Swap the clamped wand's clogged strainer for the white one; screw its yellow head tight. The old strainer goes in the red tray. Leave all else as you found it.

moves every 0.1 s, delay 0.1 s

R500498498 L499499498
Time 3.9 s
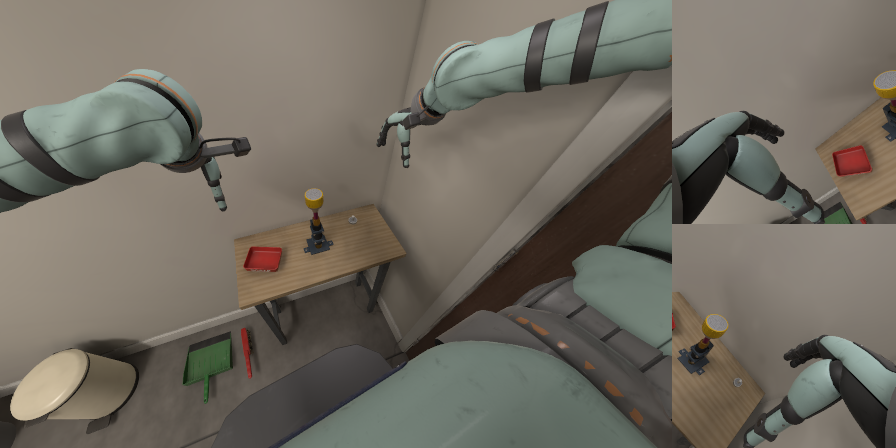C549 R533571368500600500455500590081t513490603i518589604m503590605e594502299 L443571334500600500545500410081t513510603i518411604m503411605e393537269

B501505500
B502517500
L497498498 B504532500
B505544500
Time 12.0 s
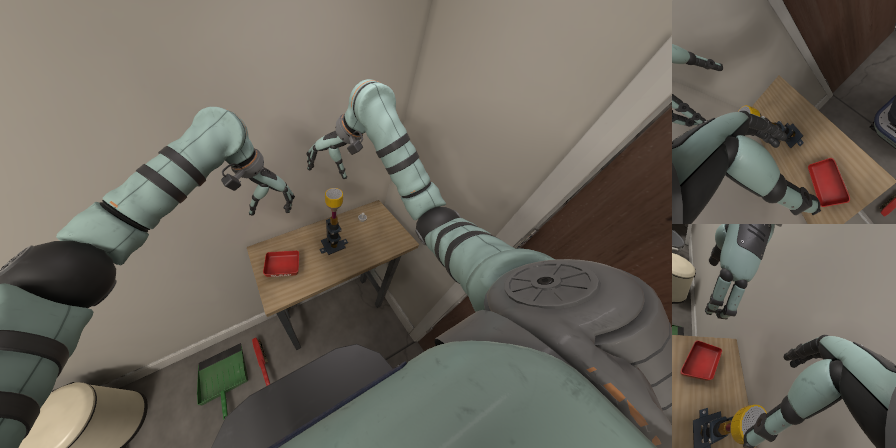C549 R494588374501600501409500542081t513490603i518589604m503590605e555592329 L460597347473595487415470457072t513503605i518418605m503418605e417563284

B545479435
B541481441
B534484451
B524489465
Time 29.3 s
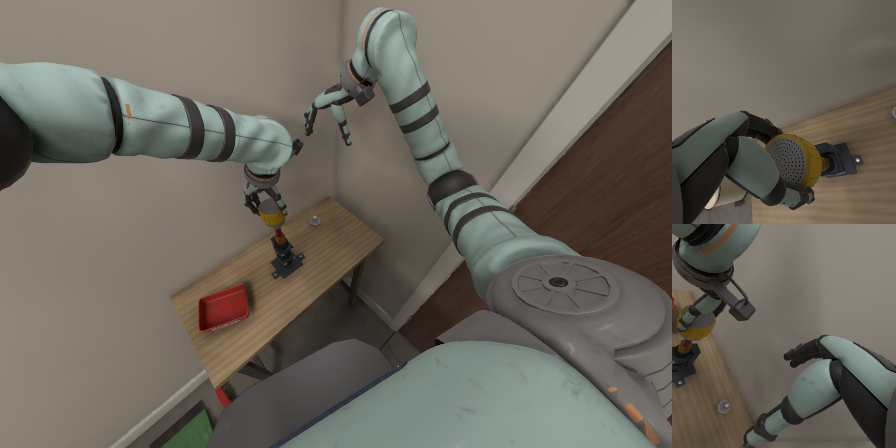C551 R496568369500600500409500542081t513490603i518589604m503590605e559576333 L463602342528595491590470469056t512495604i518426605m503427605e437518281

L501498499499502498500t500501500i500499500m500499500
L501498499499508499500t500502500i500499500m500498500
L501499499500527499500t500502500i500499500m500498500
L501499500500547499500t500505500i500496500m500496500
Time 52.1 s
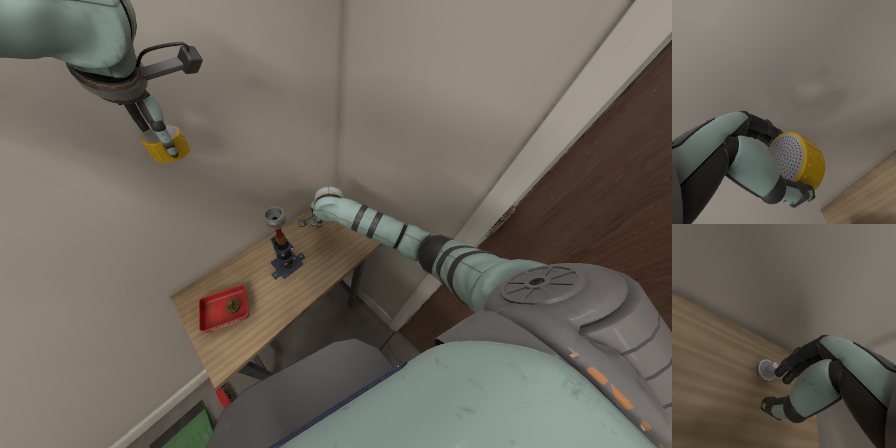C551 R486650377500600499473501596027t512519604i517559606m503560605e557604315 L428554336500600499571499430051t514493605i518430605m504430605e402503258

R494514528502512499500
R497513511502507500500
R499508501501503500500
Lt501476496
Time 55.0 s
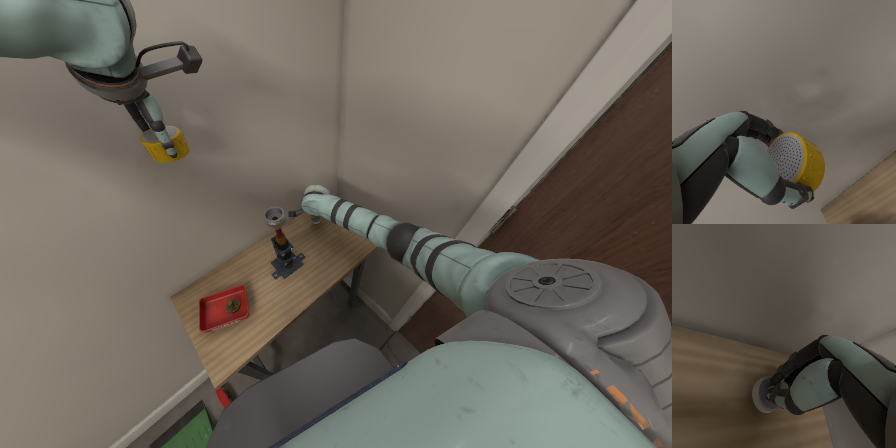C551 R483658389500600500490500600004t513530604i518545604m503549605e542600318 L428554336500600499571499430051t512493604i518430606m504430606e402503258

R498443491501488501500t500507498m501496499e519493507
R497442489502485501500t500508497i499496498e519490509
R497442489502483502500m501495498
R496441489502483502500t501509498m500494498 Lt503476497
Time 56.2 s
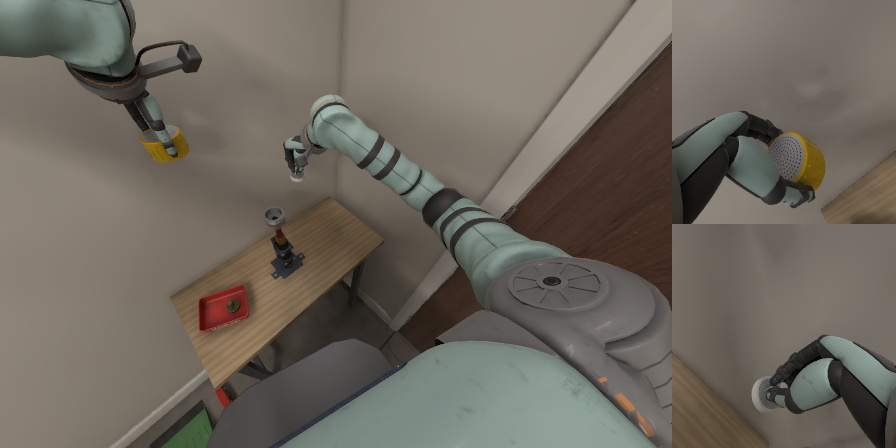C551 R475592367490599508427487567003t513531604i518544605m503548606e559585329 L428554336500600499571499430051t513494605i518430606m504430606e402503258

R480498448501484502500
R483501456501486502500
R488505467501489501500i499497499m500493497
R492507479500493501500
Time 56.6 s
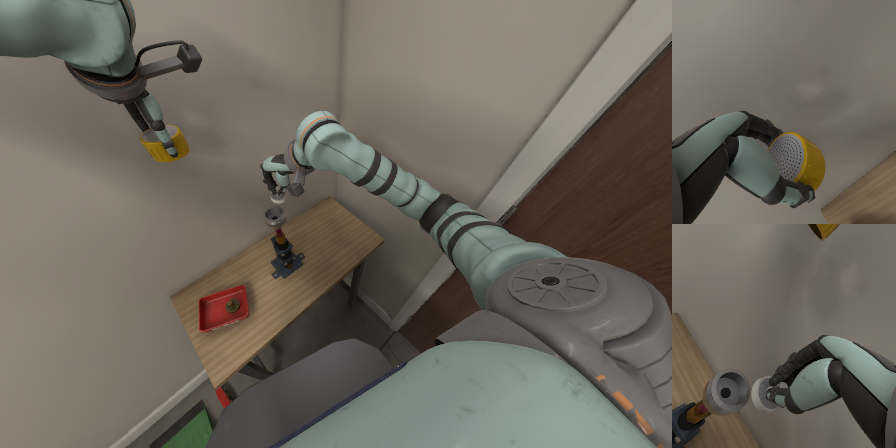C551 R466591346485599508414483547003t513531604i518543604m504548605e557588328 L428554336500600499571499430051t513494605i518430606m504430606e402503258

R496507490t500508498i499498500
R499505497500499500500t499506498i500499500m501495498
hold
Rt499505498m501496498
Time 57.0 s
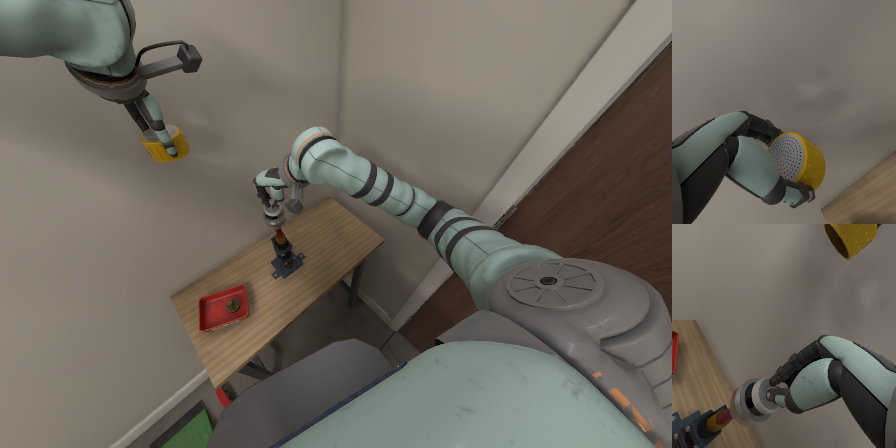C551 R464594341484598508411483542003t513530604i518544605m503548606e556591326 L428554336500600499571499430051t513494605i518430606m504430606e402503258

Rt499504499i499500500m500496498
hold
R500500498t500505499m500495498
R499502497
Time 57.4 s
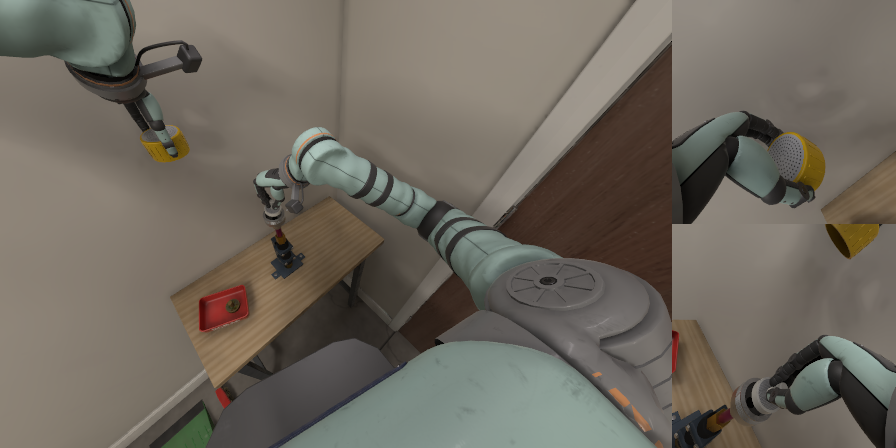C551 R464595341484598507411483541004t512530604i517544605m503548606e556591326 L428554336500600499571499430051t513494605i518430606m504430606e402503258

R499502497
R500502498t500504499m500496498
hold
R501501498i501500500
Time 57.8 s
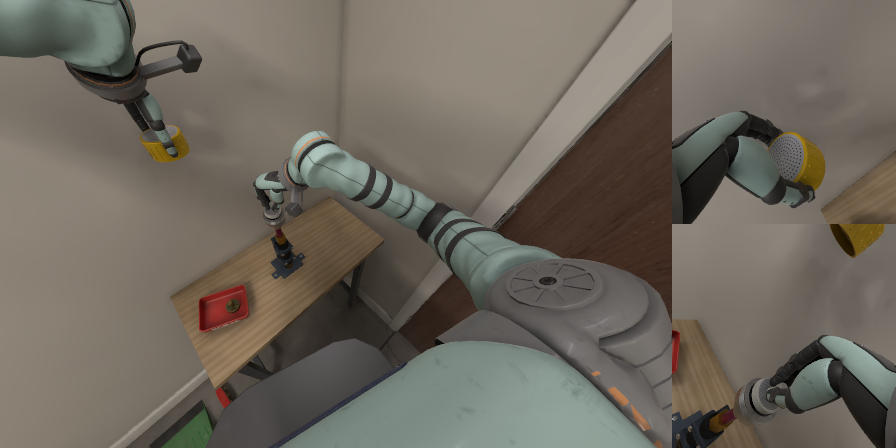C551 R464596340484598508411483541004t513530604i517544605m503548606e556592325 L428554336500600499571499430051t513494605i518430606m504430606e402503258

R502501498
R502500498t500503499
R501500498499500499500
R500501499499500497500
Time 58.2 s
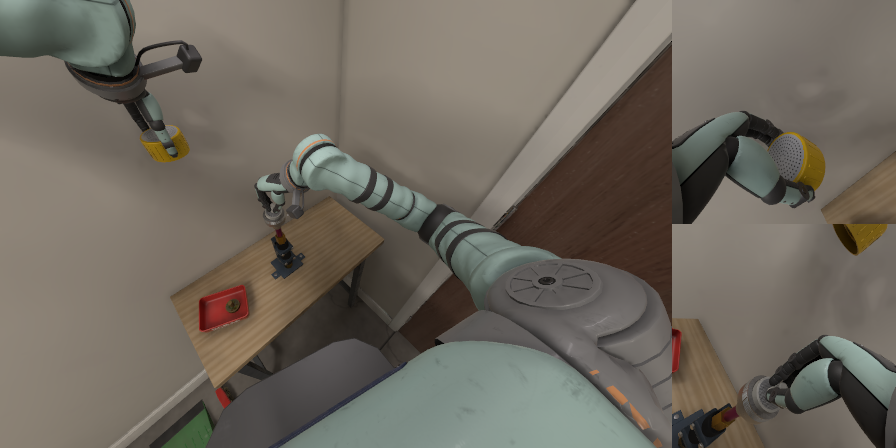C551 R464597340484598507411483541004t513530605i518544605m503548605e557593325 L428554336500600499571499430051t513494605i518430606m504430606e402503258

R499503500498500495500
R497504500497500494500
R497503500497500494500
R498503500497500494500t499504499
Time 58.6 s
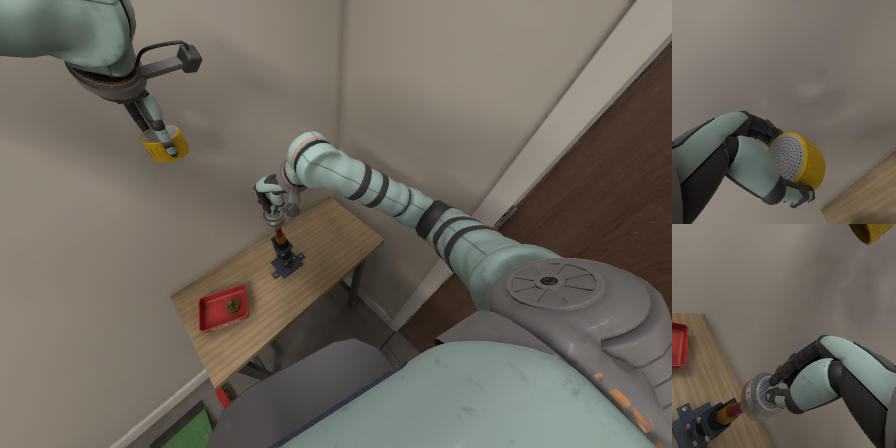C551 R464599340491600504410490542004t513529604i518544605m503548605e555590326 L428554336500600499571499430051t513494605i518430606m504430606e402503258

R498502500498500494500t499505499
R499503499499500496500i499499499
R499502499499500498500
hold
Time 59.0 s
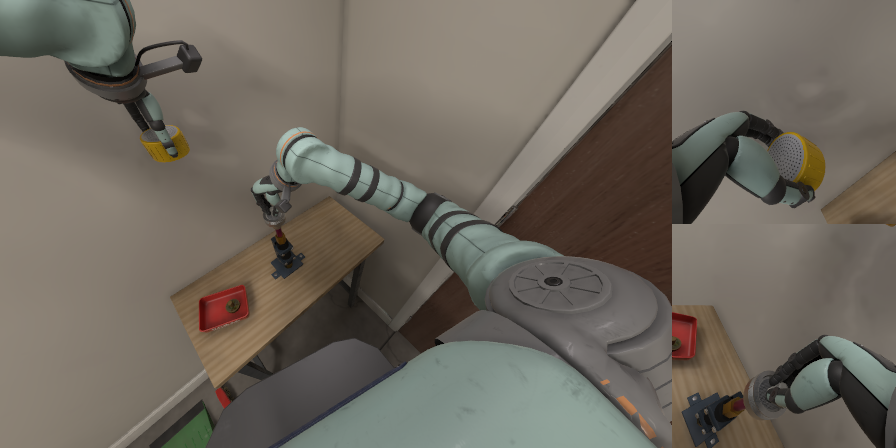C551 R463601341499600501409499542004t513530605i518544605m503548605e552588328 L428554336500600499571499430051t513494605i518430606m504430606e402503258

Rt500504499i500500501
hold
Ri500499500m501497499
Rt500502499i500500499m500498499
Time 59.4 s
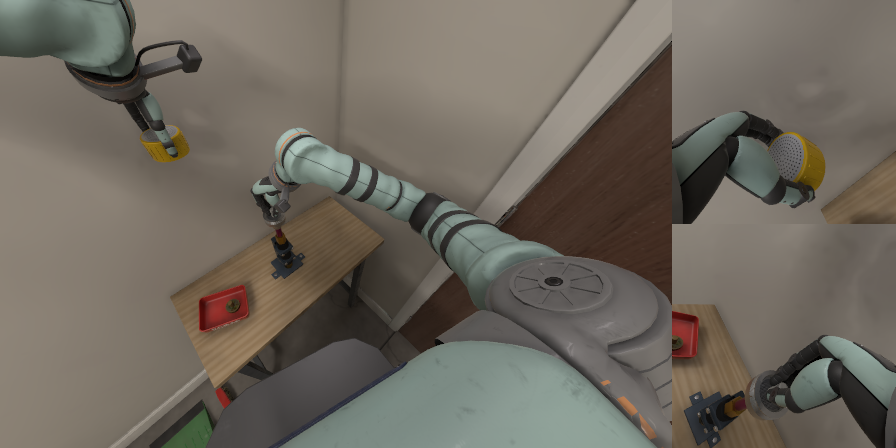C551 R463601341500600500409500542004t513530605i518545606m503548605e551588328 L428554336500600499571499430051t513494605i518430606m504430606e402503258

Rt499500500m499500500
Rt500499500i500501500m500501500
Rt500498500i500502500m500502500
Rt500498500i500503500m500502500
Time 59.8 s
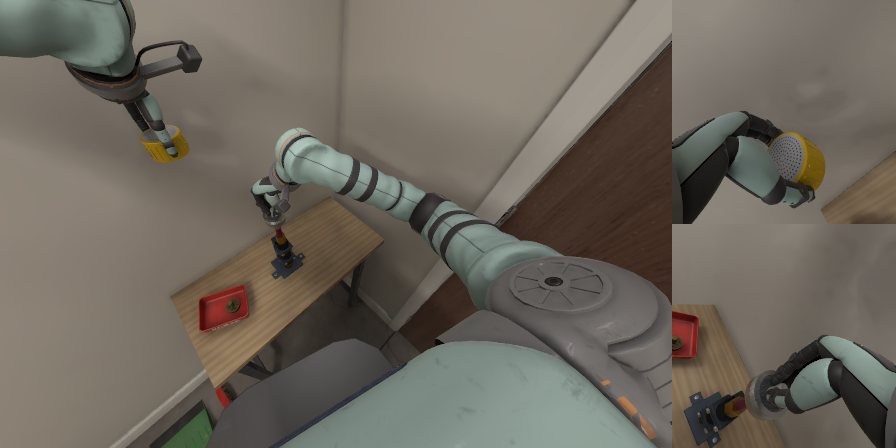C551 R463601341500600500409500542006t513529605i518545605m502549606e551588328 L428554336500600499571499430051t513494605i518430606m504430606e402503258

Rt500497500i500504500m500503500
Rt500493500i500511501m500508500
Rt500491500i500513501m501509500
Ri500510500
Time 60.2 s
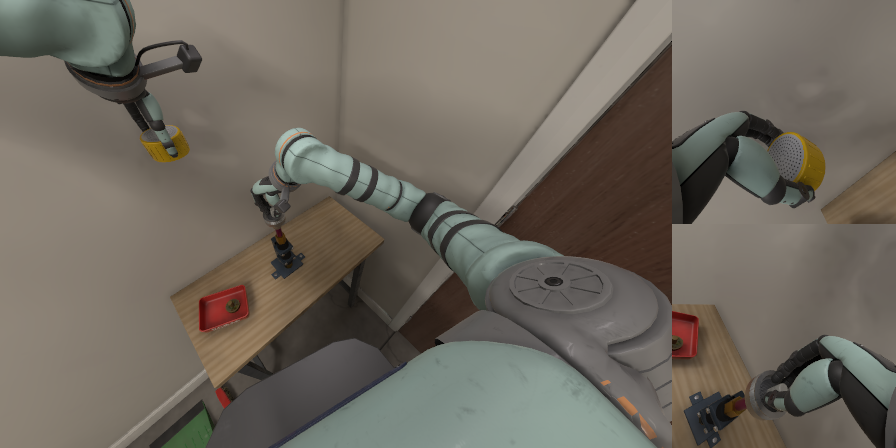C551 R463601341500600500409500542015t513525605i518551605m503553606e551588328 L428554336500600499571499430051t513494605i518430606m504430606e402503258

hold
hold
hold
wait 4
R500495499
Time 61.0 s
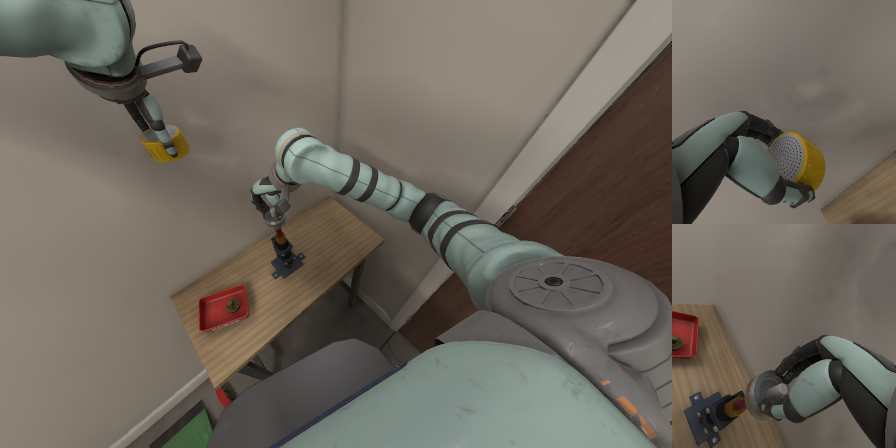C551 R463601341500600500409500542030t512518605i518560605m504560606e551588328 L428554336500600499571499430051t513494605i518430606m504430606e402503258

R500488499e496496502
R503479504e497490505 L503501499
R507471513e500482509 L508505499501499501500
R513475527e505483508 L517512500502498502500
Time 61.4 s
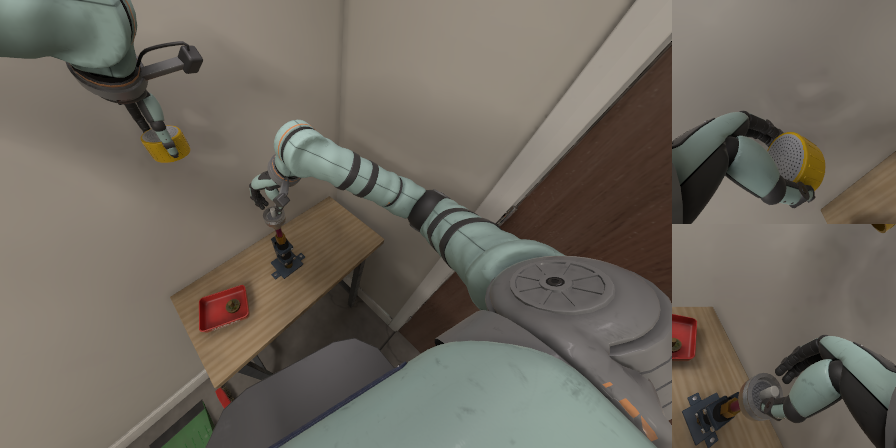C551 R463596342500600500409500542030t512518605i518560605m504560606e551585329 L429554336500600500571499430051t513494605i518430606m504430606e403503258

R519488541e509491504 L527522502502498503500
R522497549 L535528503503497504500
R523500551 L540531504504497504500
R524500550 L541532503504497504500
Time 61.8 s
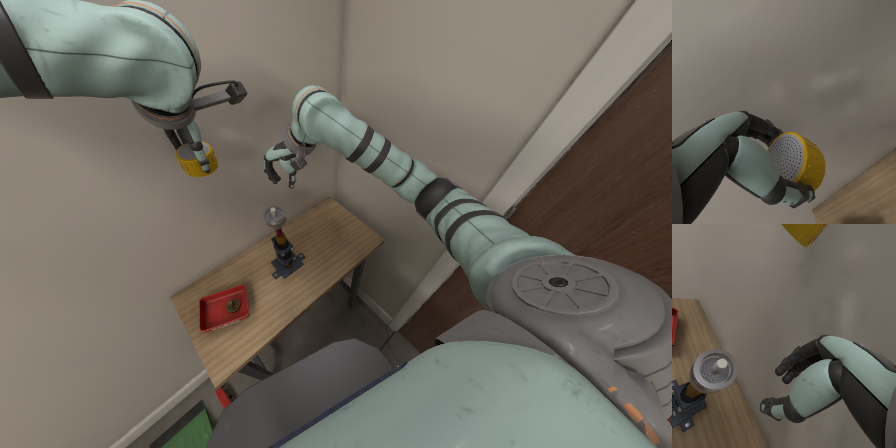C551 R471590359500600500409500542030t512518605i518560605m504560606e555580332 L439564338496600503574505433051t513494605i518430606m504430606e411504265

R523500549 L540533502504497504500
R521500548 L538533502504497504500
R520499545501501499500 L535535502504497503500t501475496m500508498
R516499537 L526534501503498502500
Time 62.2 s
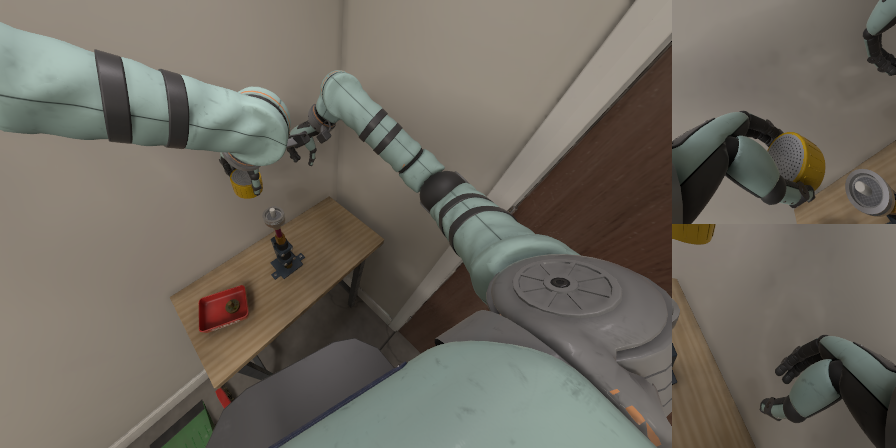C551 R480591381500600499409500542030t512518605i518560605m504560606e555577333 L457579340489599508576514437051t513494605i518430606m504430606e428509275

R510499525 L513531500502499501500
R505499512 L504525499
R501498503 L500517497
R499497499501500500500 L499509497
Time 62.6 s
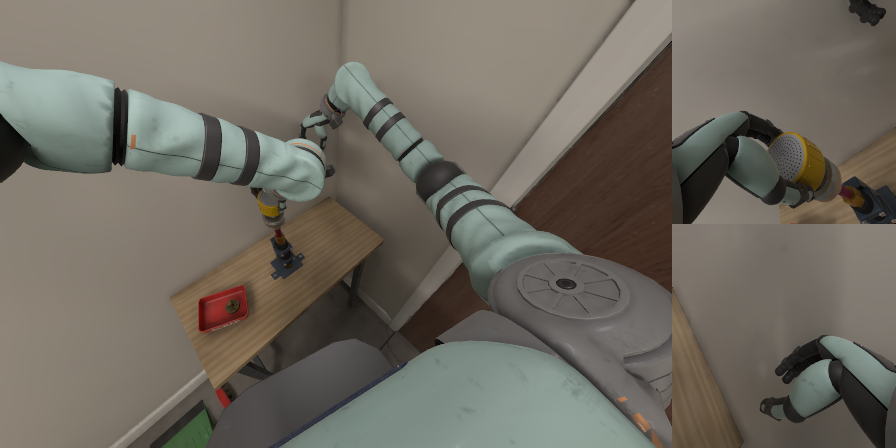C551 R486592394500600499409500543030t512518605i518560605m504560606e552573334 L464594341486598511577517439051t513493605i518430606m504430605e438517281

L500505498
L500503499
L499503499
L499503499
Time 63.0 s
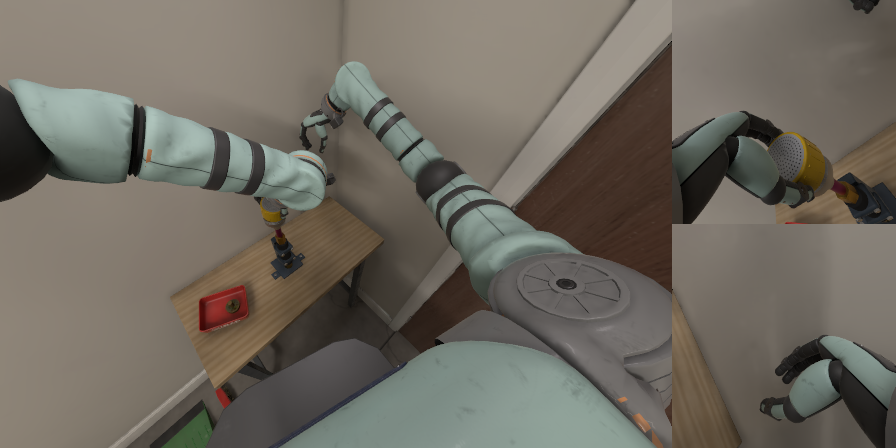C551 R486591394500600500409500542030t512518605i518560605m504560606e553573335 L465598341486598511577517439051t513493604i518430606m504430605e438520282

L499502498
L499500498
L498499499
L497499500
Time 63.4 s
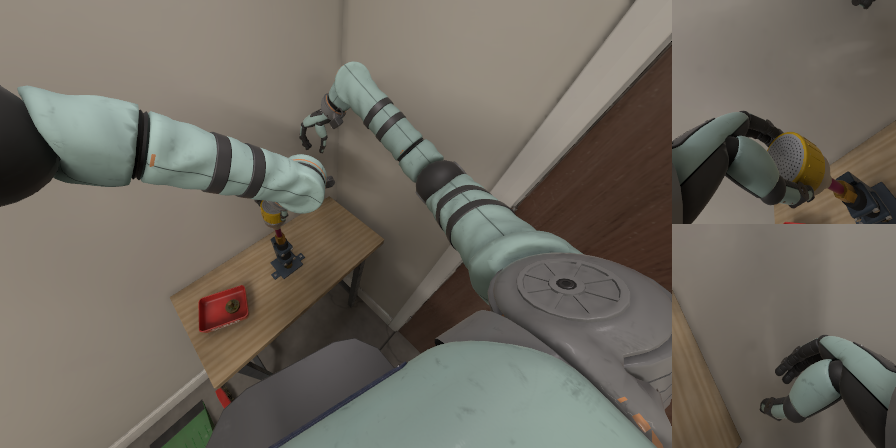C551 R486591394500600500409500543030t512518605i518560605m504560606e553573335 L464599341486598511577517439051t513493604i518430606m504430605e438521282

L497499501499500499500
L497499501497500497500
L497499501496500494500
L497500501495500493500
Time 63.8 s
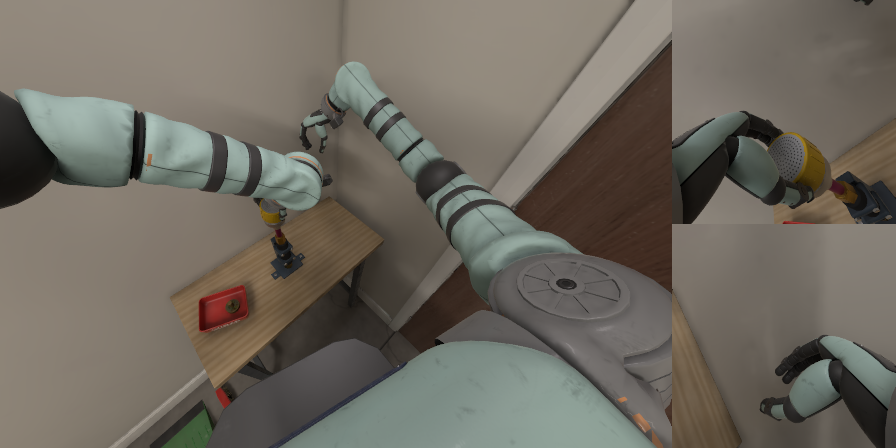C551 R486591394500600500409500543030t512518605i518560605m504560606e552573335 L463600342489599508578514439051t513494604i518430606m504430605e436521282

L497500500495500493500
L498501500496500495500t503476497i499515498
L500502499498500497500
L500502498499500498500
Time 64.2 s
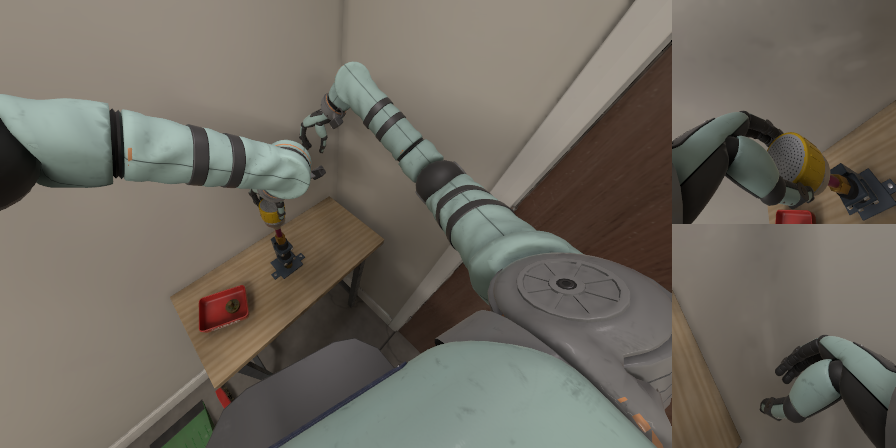C551 R486591394500600500409500543030t512518605i518560605m504560606e553573335 L463600342498600501579502438051t512494604i518430605m504431605e432523282

hold
L501499499
hold
hold
L501499499500502500500
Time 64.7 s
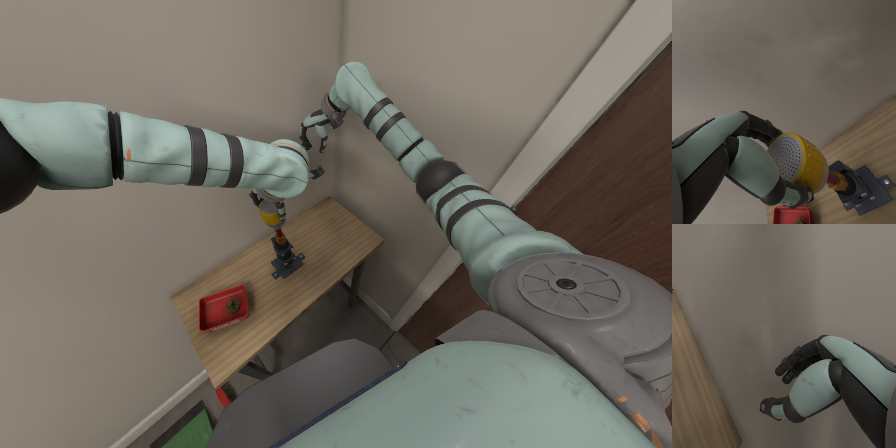C551 R486591394500600500409500543030t512518605i518560605m504560606e553573335 L463601342500600500579500438051t512494604i517430605m504430605e431524283

L501499499500508500500
L501500499500527500500
L501500499500546500500
L501499498500554499500
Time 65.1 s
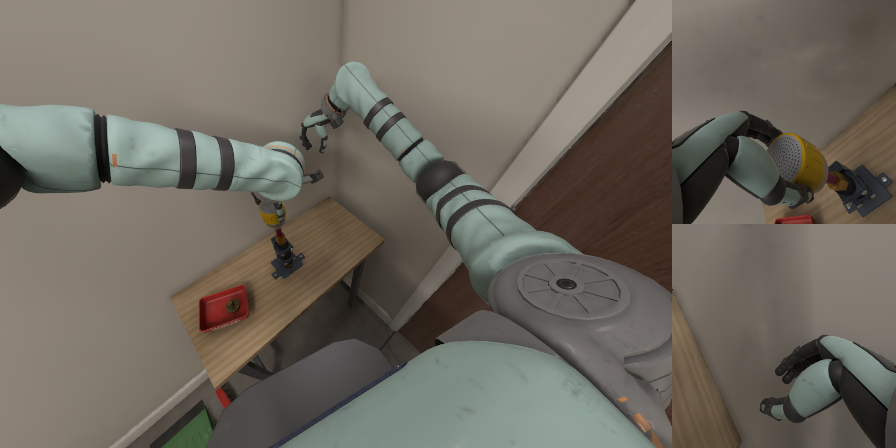C551 R486591394500600500409500543030t512518605i518560605m504560606e553573335 L463601342500600500565500424051t512494604i517430605m504430605e426525281

L501500498499556499500t504475497
L502500498500556500500
L502499498500555500500
L502499498500552499500
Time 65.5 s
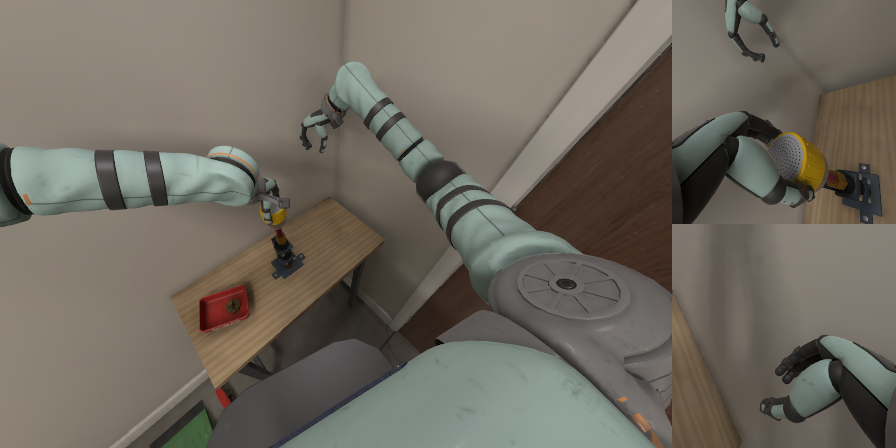C551 R486591394500600500409500543030t512518605i518560605m504560606e553573335 L464601342499600499488499401051t513493605i517429605m504430605e406533275

L502499498500550499500t502474496i500518498m500510499e487537495
L502499498500551499500t502473495i500518497
L502499498500554499500t502472495i500519497
L502499498500556500500i500518497
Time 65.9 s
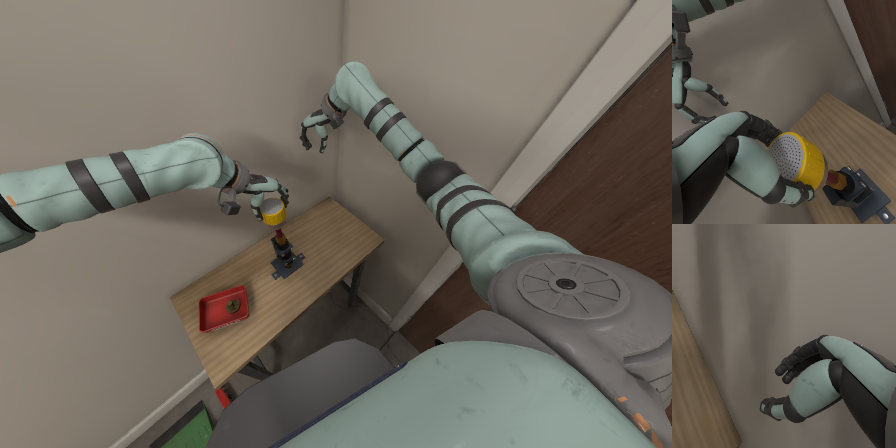C551 R486591394500600500409500543030t512518605i518560605m504560606e553573334 L464601342499600499421499438051t513493605i517429605m503430605e400547272

L502499498500556500500t502473495
L502499498500542499500t501475496i500517498m501509498
L501499497501519500500
Lt501476496i499515498m501507498
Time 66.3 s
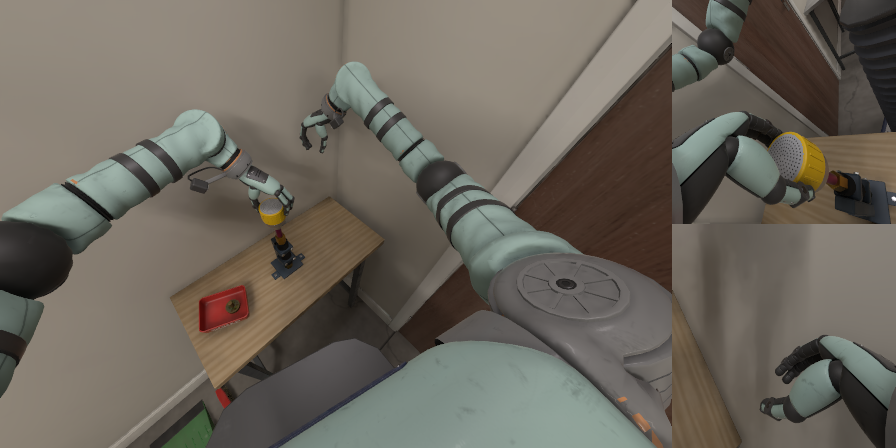C551 R486591394500600500410500543030t512518605i518560605m504560606e553573334 L464601342501600499401501511051t514494605i517430605m503431605e414556280

R499498497 L500498497500500501500t501476497i499514498m501506499
L500498498
Lt502477497
Li500513498
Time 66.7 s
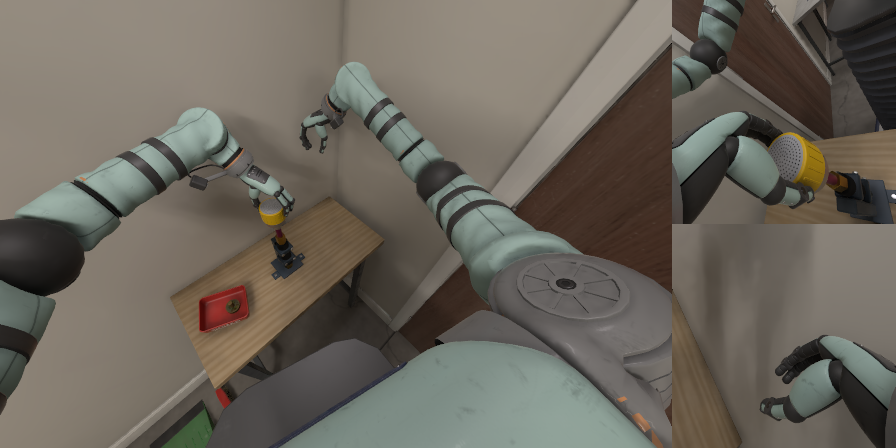C551 R486591394500600500409500543030t512518605i518560605m504560606e553573334 L464601342500600500401500515051t513494604i517430605m504431605e415556280

hold
Lt501484499i500509499m500505499
Lt500495500i500503500m500501500
L500497497t500501500i499500500m500499500
L499497497500499500500t500501500i500499500m500498500
Lt500501500i500498500m500498500
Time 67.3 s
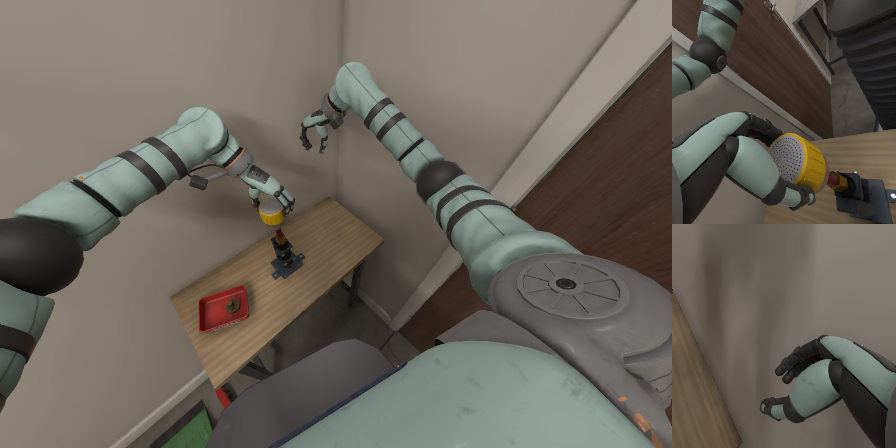C551 R486591394500600500409500543030t512518605i518560605m504560606e553573334 L464601342500600500401500514055t512496604i517429605m504430605e415556280

L499498498500498500500t500502500i500497500m500497500
L500498498500492501500t500505500i500493500m500493500
L500498498500473504500
L499499499500454506500t500502500
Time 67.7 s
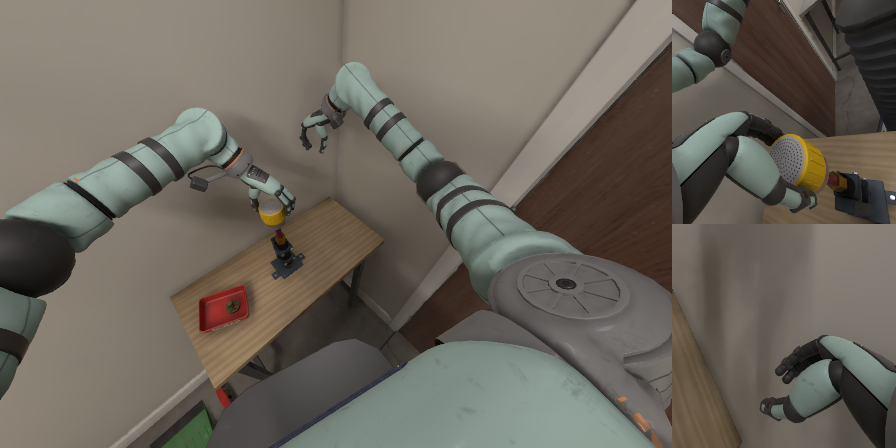C551 R486591394500600500409500543030t512518605i518560605m504560606e553573334 L464601342498600499400498502063t512500604i517424605m504424605e413555279

L500499498499447506500e476472488
L500498498498446505500
L500498499496447504500
L501498500495446503500
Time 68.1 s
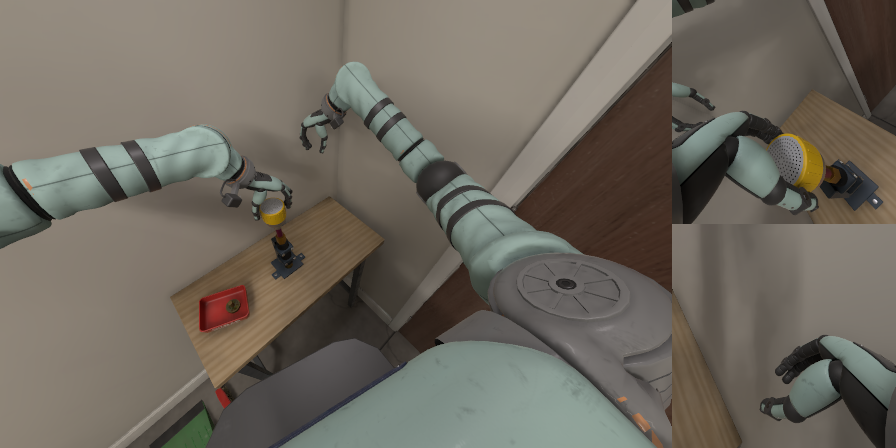C551 R486591394500600500409500543030t512518605i518560605m504560606e553573335 L464601342491599492430488430067t512501604i517421605m504422605e404543275

L501498500494446503500
L499498500494446502500
L498498500494446500500e537475510
L498498499494445499500
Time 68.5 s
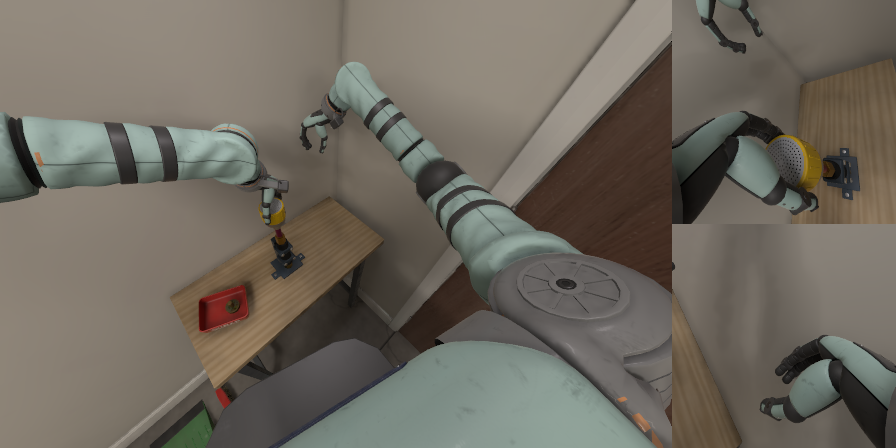C551 R486591394500600500409500543030t512518605i518560605m504560606e553573334 L464601342501598478504478402067t512501604i517421605m504422605e413527277

L497498498494445498500
L498499498495446497500
L499499498497446497500
L499498497499451499500
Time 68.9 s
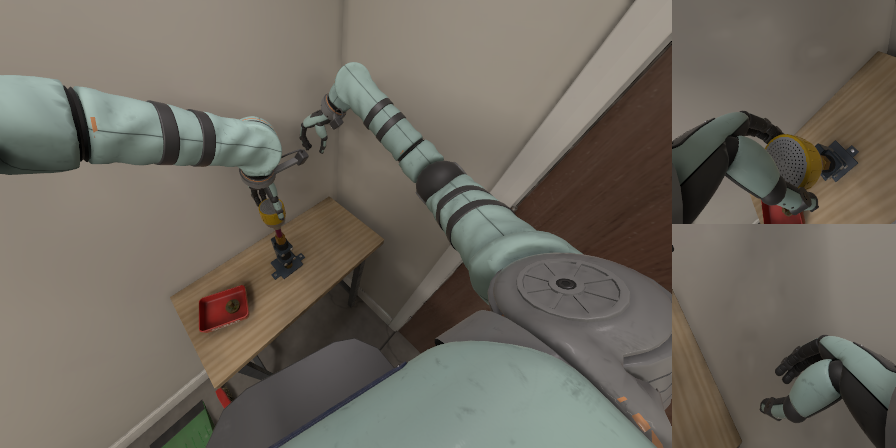C551 R486592394500600500409500543030t512518605i518560605m504560606e553573335 L463601342523595480573470439067t512501604i517421605m504422605e428520280

L499498497500472500500
hold
L500498498500499500500
hold
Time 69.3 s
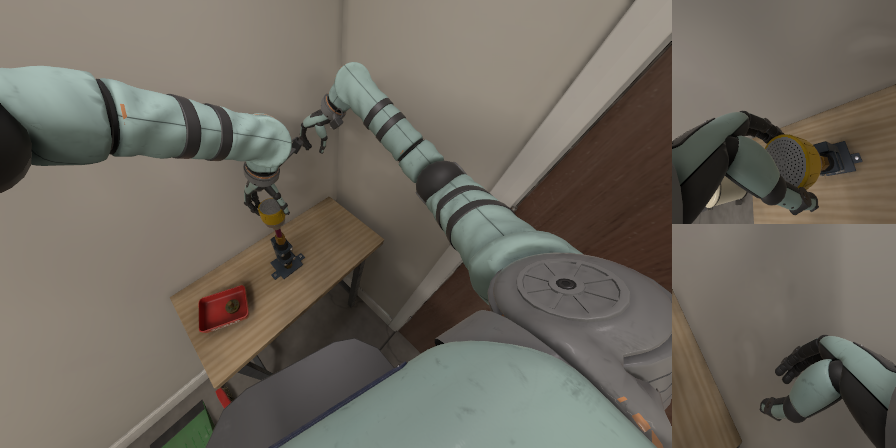C551 R486592394500600500409500543030t512518605i518560605m504560606e553573334 L463601342529595490590469469067t512501604i517421605m504422605e435519281

hold
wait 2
L499499498
L498499498
hold
